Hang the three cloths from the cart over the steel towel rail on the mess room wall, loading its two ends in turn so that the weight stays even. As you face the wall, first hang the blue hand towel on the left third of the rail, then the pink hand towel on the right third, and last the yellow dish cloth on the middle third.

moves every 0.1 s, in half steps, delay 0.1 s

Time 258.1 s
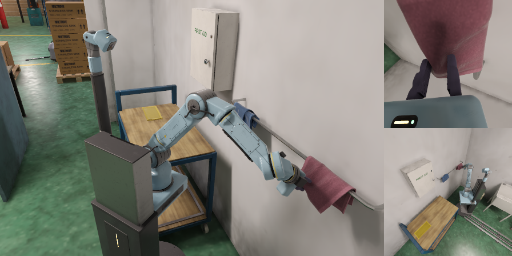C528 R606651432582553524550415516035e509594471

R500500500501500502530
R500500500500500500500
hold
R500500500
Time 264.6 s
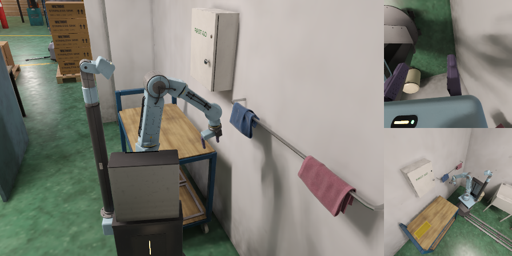C528 R538685551519597518588475540072e463593519

R500542500e500542500
R500542500e500542500
R500542500e500542500
R500542500e500542500
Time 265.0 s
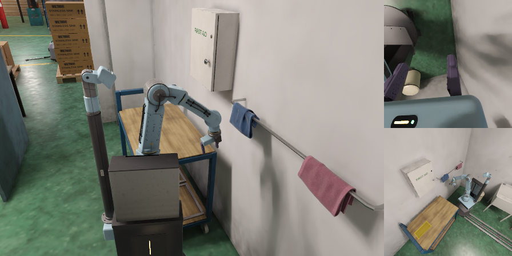C528 R538694551519597518588475540072e463602519

R500536500e499542498
R500526500e494540494
R500512500
hold
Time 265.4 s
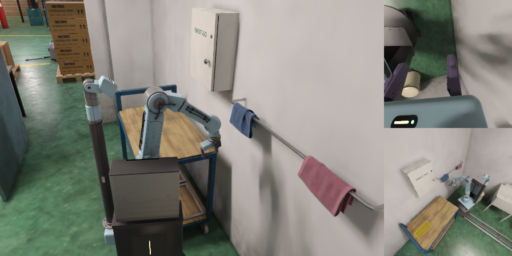C528 R538701551519597518588475540072e462610518

hold
hold
hold
R477504540501502502500
R453508577503506505500
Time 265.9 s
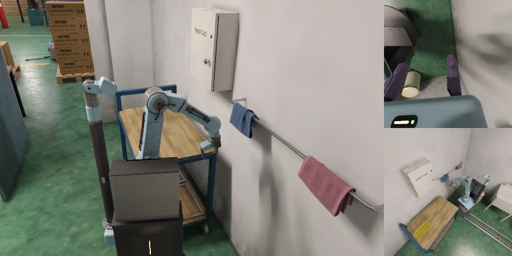C528 R538701551519597518588475540072e462611518

R442510594506506506500
R442510594506506506500
R446508592505506504500
R445508594506506506500
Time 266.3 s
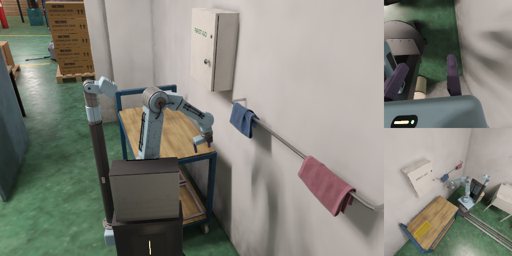C528 R527703570516597521591477535072e461611521

R445508594506506506500
R445508594506506506500
R444508593506506506500
R446508592506506506500
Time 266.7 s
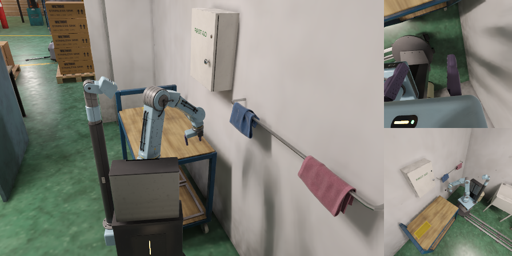C528 R515704590513596524593480530072e461612528

R444510593506506506500
R445510594506506506500
R446508592505506504500
R445508594505506504500
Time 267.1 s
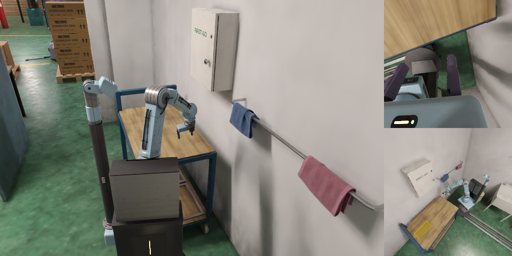C528 R503706610510596527596483524072e461614538

R444508593506504506500
R444508593506504506500
R446508592506506506500e497524556
R446510592506506506500
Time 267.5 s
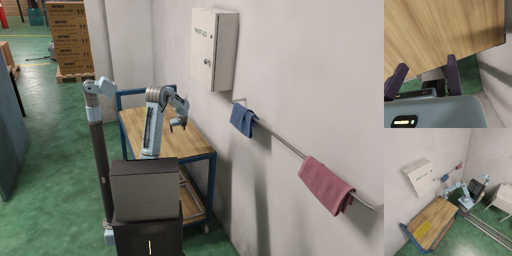C528 R490708631507595530597486520072e459618551

R447510593508506505500
R442512594508504505500
R445512590509502506500
R446516592510502505500
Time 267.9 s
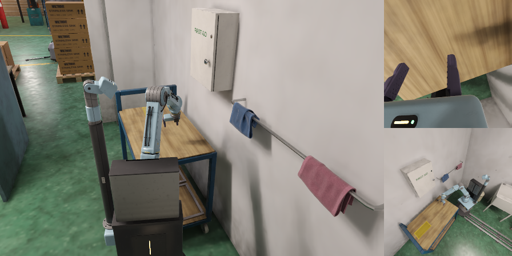C528 R478710651505594534598489515072e457625564

R446518592512502504500
R445518590512500504500
R445520590515498505500
R443522591516498504500e488548554
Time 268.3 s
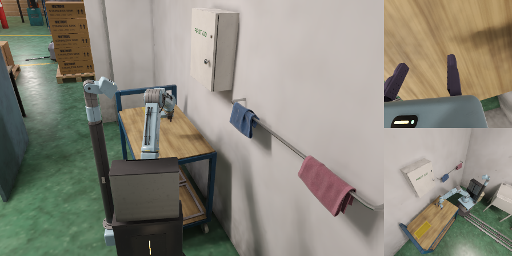C528 R464714673501591542599493513072e451636580

R445524590516498504500
R444526588518496506500
R443528586519494505500
R443530586521494504500
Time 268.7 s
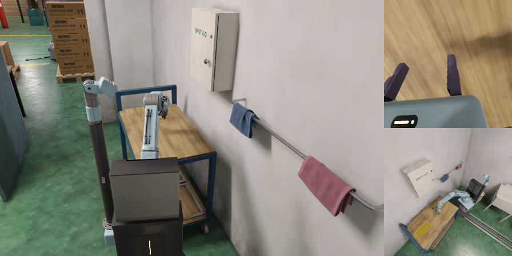C528 R453719690497586551599495514072e449645589

R441532587522494505500
R441532587522492505500
R445530587523492503500
R445530587523492503500
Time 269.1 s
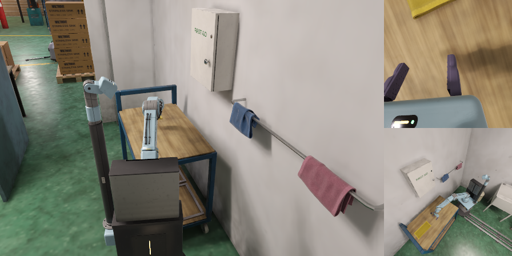C528 R439725709491577563598497518072e445660599

R448528576521494504500
R458522565518494503500
R466518556514496501500
R481512535508498502500
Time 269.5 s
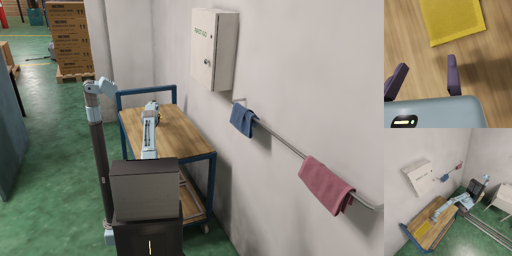C528 R428731725486567573598496522072e440681608

R495504510
hold
hold
hold
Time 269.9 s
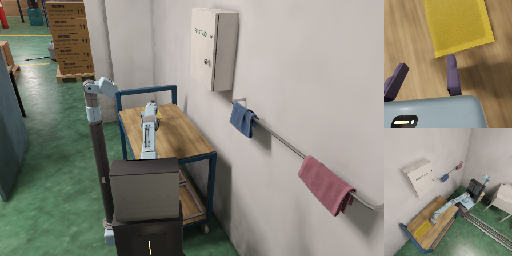C528 R425733729485565575597496522072e439689611

R500500504504500500500
R496516521515500502500
R492532540526498505500
R493540542526498505500
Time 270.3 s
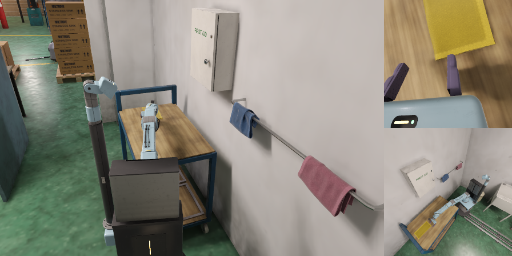C528 R425733731485560578597496522072e440691611

R494534532521500504500
R497528518513500502500
R500528507505500501500
hold
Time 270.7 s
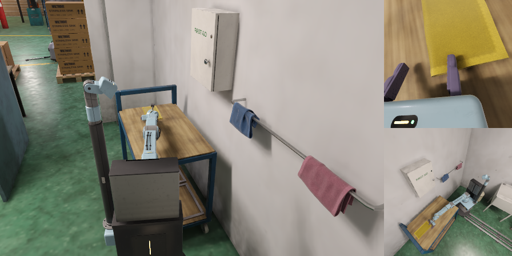C528 R424741738483548586597495522072e440709613

R500506500
hold
hold
R499504498499500498460
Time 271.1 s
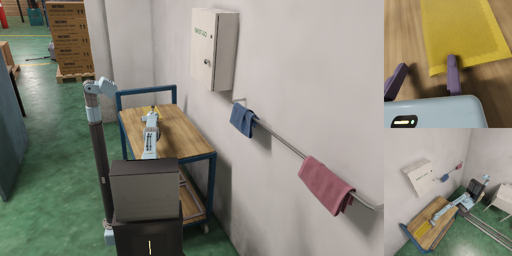C528 R424742738483547587597495522072e440711613

R501504497499500498460
R502506499498500501460
R500504500498500501460
R500504500500500500460
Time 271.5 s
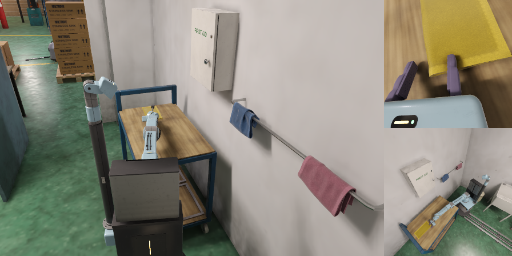C528 R424742738483547587597495522048e441710613

R500506500499500498466
hold
R499506498
R501504497498500501500
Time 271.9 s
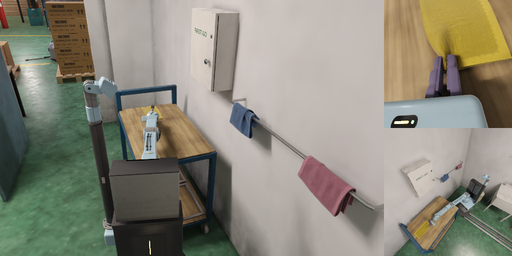C528 R424742738483546587597495522007e440711613

hold
hold
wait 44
R500504500
R500496500e500498500
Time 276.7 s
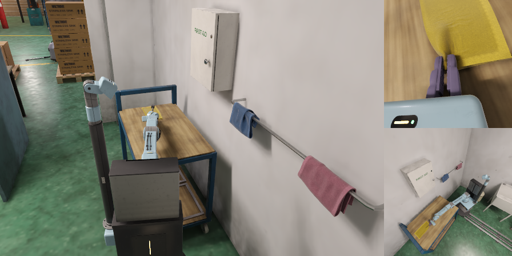C528 R424742738483546587597495522006e441710613

R500482500e501478502
R502466499e502462499
R500452500e500452500
R500446500e500448500
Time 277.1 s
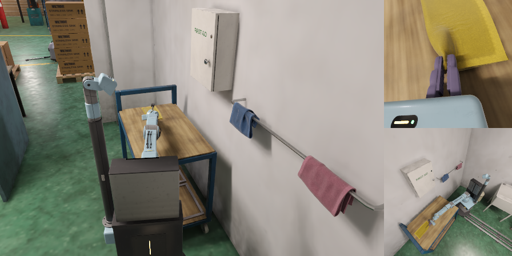C528 R424738738483547587597495522006e441706613

R500446500e500448500
R500452500e500452500
R500458500e500456500
R500460500e500460500
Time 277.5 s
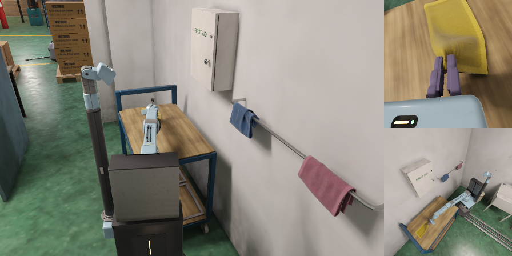C528 R424727738483547586597495522006e441695613

R500462500e500462500
R500464500e498464501
R500466500e500466500
R500462500e499462503
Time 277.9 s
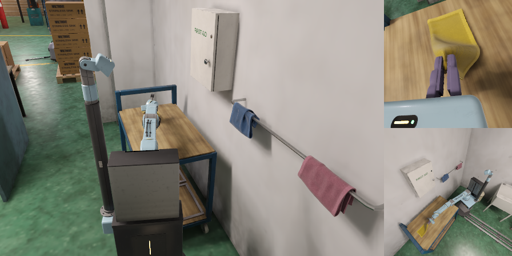C528 R424719738483547587597495522006e441686613

R500466500e500466500
R500470500e498468501
R500482500e501478502
R500492500e498492501
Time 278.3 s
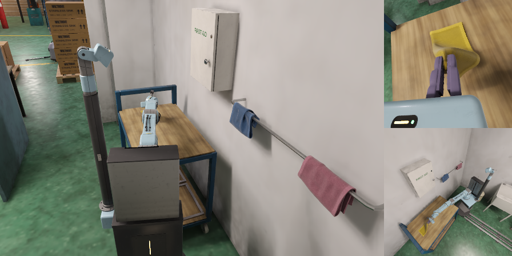C528 R424711738483547587597495522006e441678613

hold
hold
hold
hold
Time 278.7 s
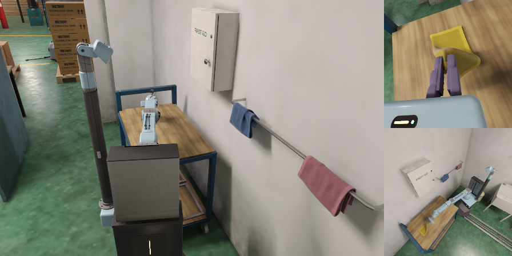C528 R424710738483547587597495522006e440678613

R500500500
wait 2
R505488490497500499500
R510478478495502499500
R510468470495502499500
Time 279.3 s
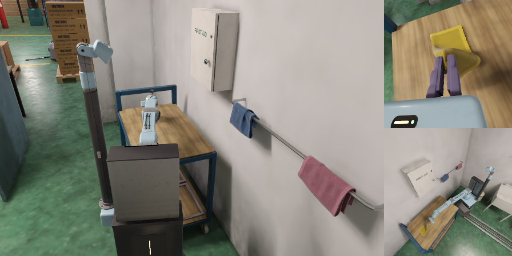C528 R424710738483548586597495522006e441674613

R508476471492502498500
R510476470492502498500
R514464461490502499500
R523444442486502497500
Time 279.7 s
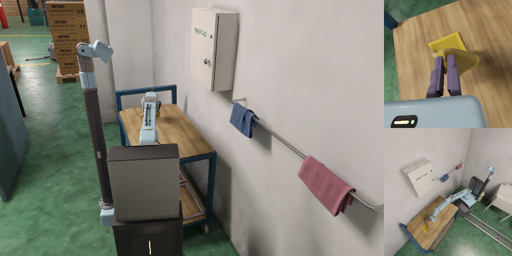C528 R426704731485552584598495521006e443655611

R529432428484504496500
R530426423481504495500
R531428425479504496500
R533430424482506497500
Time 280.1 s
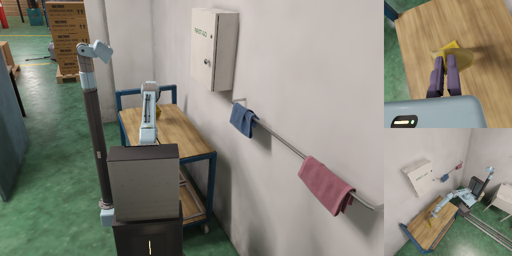C528 R432691717488561578598495520006e444631601

R536430424484508496500
R540432427485508498500
R546430425486510499500
R551434427487512498500
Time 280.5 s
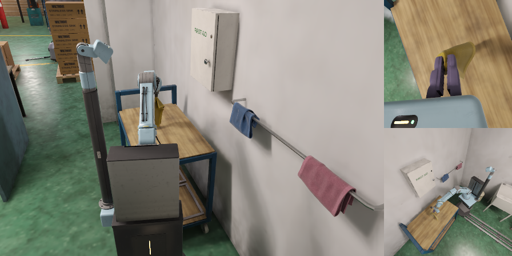C528 R440676700492571570599495516006e443612588

R551434429490512499500e508442436
R555436429491514501500e513446436
R561438430493516500500
R560440433494516501500
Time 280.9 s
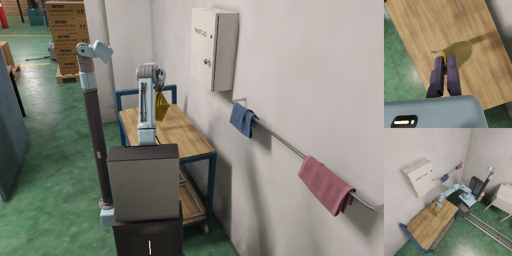C528 R453660682499576565600496506006e446596570

R562438432494516501500
R564438433496516500500
R560440433496516500500
R562440429496516500500
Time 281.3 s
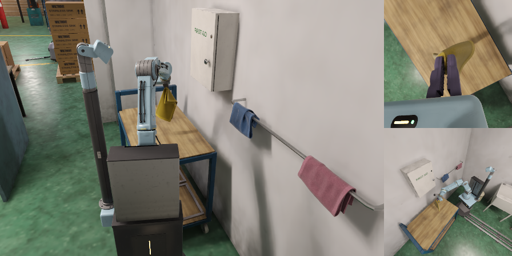C528 R465649669505578562600497497006e447590560

R563438431496516500500
R562440432494518501500
R562440432494518501500
R562440432496516500500
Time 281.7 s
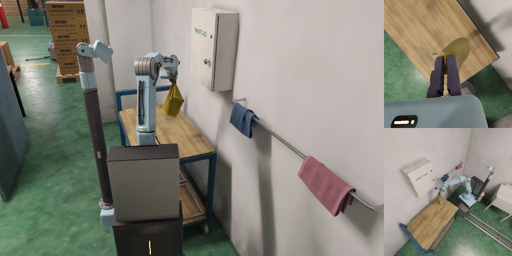C528 R478636654511580558599497485006e449584547

R565438430496516500500
R562440432494516501500
R562440429494516501500
R561442430496516500500
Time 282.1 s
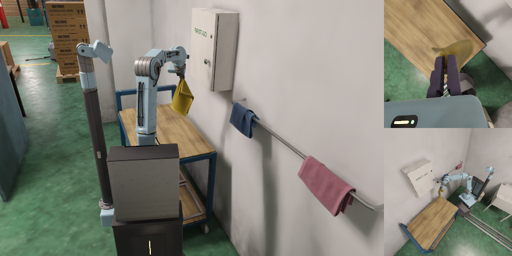C528 R492622639517582554596498473006e452581536

R561440430496516500500
R562438432496516500500
R563440431494518501500
R562440429495518503500
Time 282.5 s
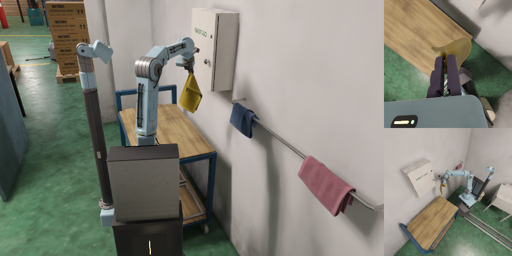C528 R505609623522584549593497463006e454579528

R562442429497516502500
R561444430496516500500
R563446427496518500500
R560452426497516499500
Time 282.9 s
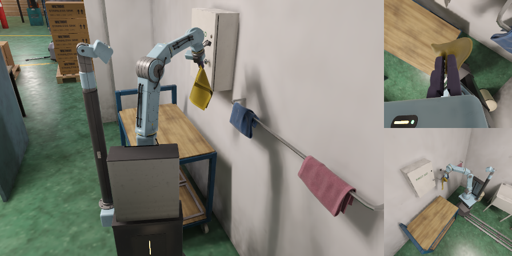C528 R519597608526586543587497452006e456579526

R561456423499516498500
R560460421499518498500
R559464420499520498500
R560468417501518497500
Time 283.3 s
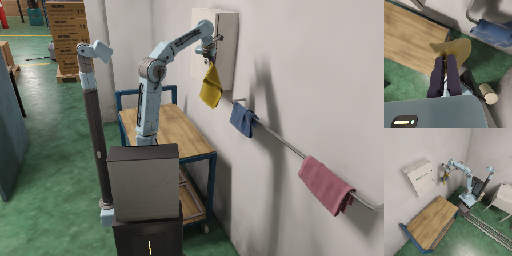C528 R532587591532587539581497441006e459579525

R559472413500518496500
R559476413500520496500
R558480411502520496500
R557484409504520495500
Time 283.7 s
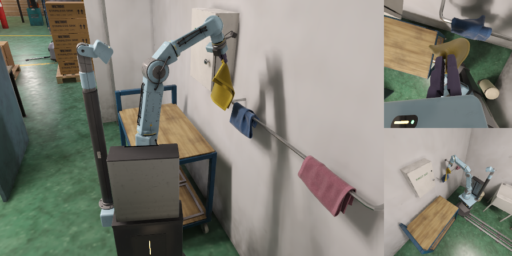C528 R544581572539586534572495431006e462579525

R557488405503520493500
R557490405503520493500
R557492405505520492500
R558492404505520492500
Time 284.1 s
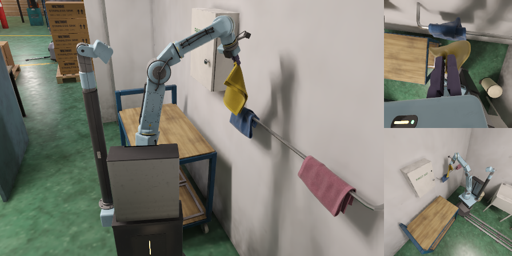C528 R557578551547583530561495421006e466580524

R557492402505520492500
R557492402503520493500
R545494424503516493500
R523496460502510496500
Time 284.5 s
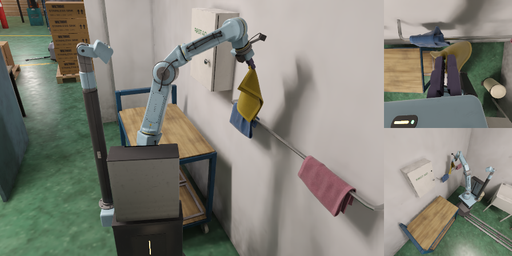C528 R569576530555580526549495413006e474581524

hold
hold
hold
hold
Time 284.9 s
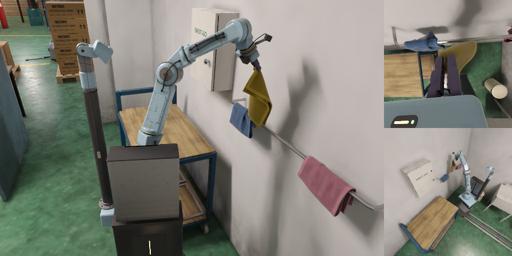C528 R572576525557579524545495411006e477582524

hold
R501500502
hold
hold
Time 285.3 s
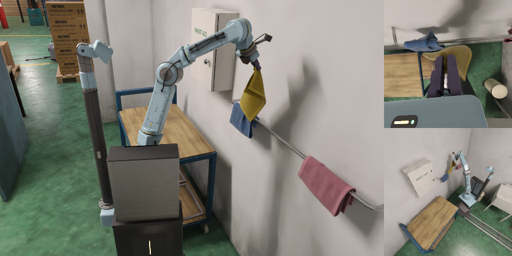C528 R572576525557579524545495411006e477582524

hold
R500500500
hold
hold
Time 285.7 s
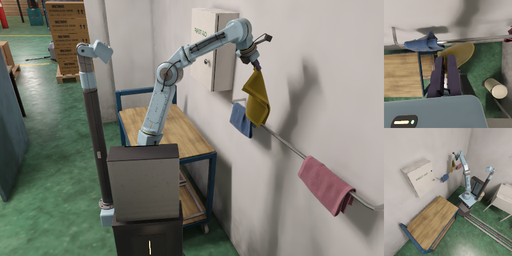C528 R572576526557579524545495411006e477582524

R531500462502506492500
R559498424505510485500
R574500406506512482500
R573498411506512480500
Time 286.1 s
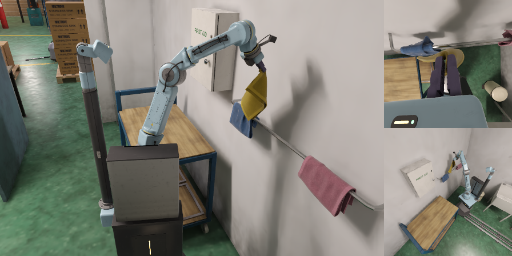C528 R578576518562575523541494409006e482584523

R571496429506510480500
R576498444506508482500
R582498473506506482500
R586498499505504481500
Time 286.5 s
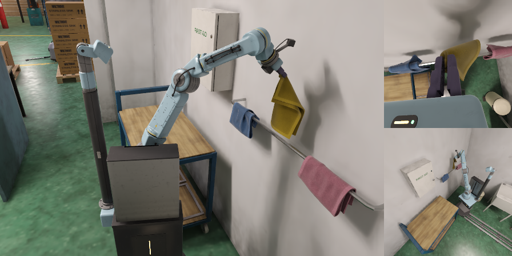C528 R594575502572565522534494406006e496589517

R585504516504502484500
R578514525505502485500
R553536522
R523558514
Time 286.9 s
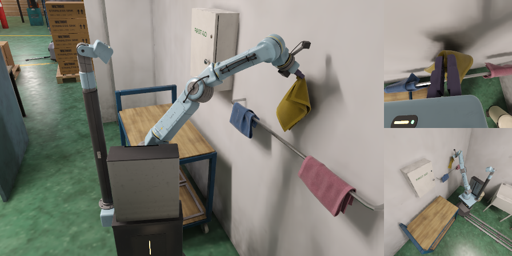C528 R612576504580556523532493405006e510597513

R504576507
R500592500498500504500
R498596501
R498598501498502504500
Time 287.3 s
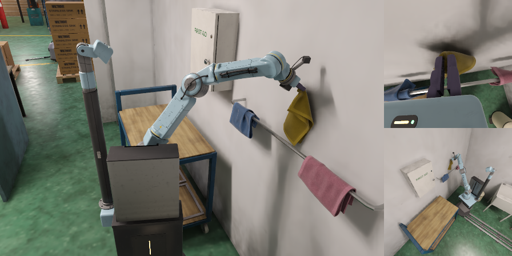C528 R615592505580555523532493405006e504594521

R496598500499502505500
R495596499499500505500e488492503
R482580494499500505500
R464560487499500505500
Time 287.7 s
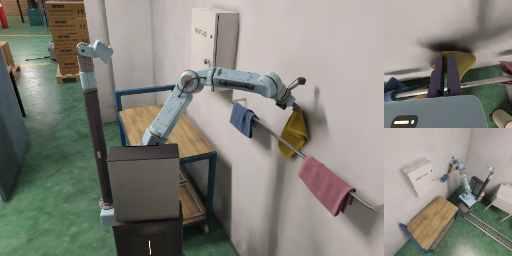C528 R615614505579558522532493406006e500592524

R449544482499500505500
R435530474499502505500
R430526473499502505500
R431526474499500505500
